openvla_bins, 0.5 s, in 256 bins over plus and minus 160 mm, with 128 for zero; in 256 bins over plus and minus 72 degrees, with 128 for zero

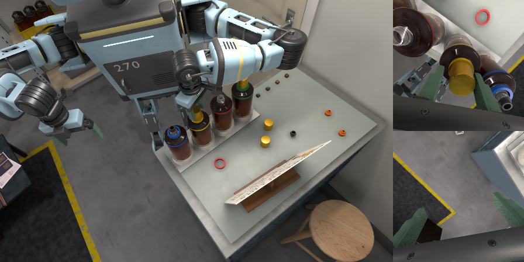R -367 26 777, 14 51 85, 98 -18 -5, 110. L 1 -69 837, 14 51 85, -55 75 -37, 47. Base. Camera 910, -14 -51 -85

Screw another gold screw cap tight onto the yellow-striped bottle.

128 128 128 128 128 128 255 125 117 109 128 128 128 110 128 128 128
